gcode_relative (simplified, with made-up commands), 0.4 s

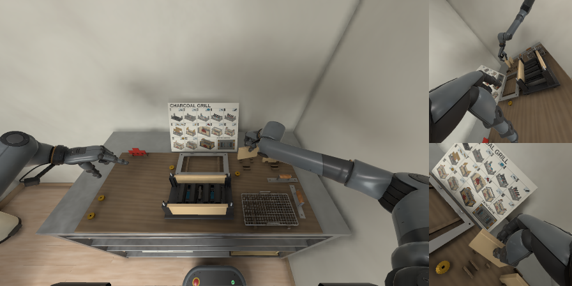R 640 -180 149, 2 -1 -100, 97 24 1, 8, tips 17 34 123, 24 58 124, 6 58 124, -14 42 56. L 458 402 230, 14 -29 -95, -40 86 -32, 71, tips 17 13 122, 29 -105 124, 6 -44 75, -13 -40 66. Base. Head 0 45. Camera 131 0 695, 71 0 -71, 0 -100 0

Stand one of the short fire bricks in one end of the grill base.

T1 G91 G1 X-49.8 Y26.8 Z32.7 A-0.1 B-0.1 C16.2 S0.0
T2 G91 G1 X0.0 Y0.0 Z0.0 A0.0 B0.0 C0.0 S70.3
